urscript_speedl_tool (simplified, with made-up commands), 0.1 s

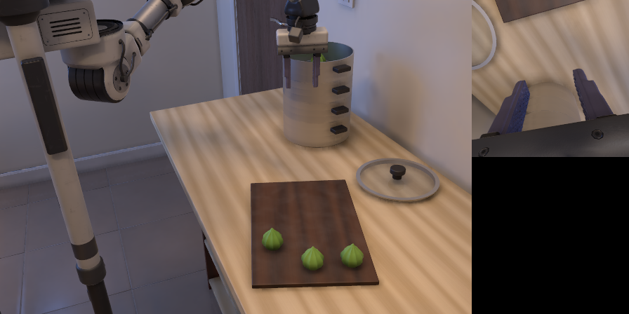R 130 405 1077, 1 100 0, -100 1 4, 52. Base. Camera 644, -3 48 87, 100 6 0

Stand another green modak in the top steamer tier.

speedl(in_tool([0.206, 0.057, 0.107, 0.02, -0.02, -0.11]), a=5)
rq_move(135)
set_base([0.000, 0.000, 0.00])
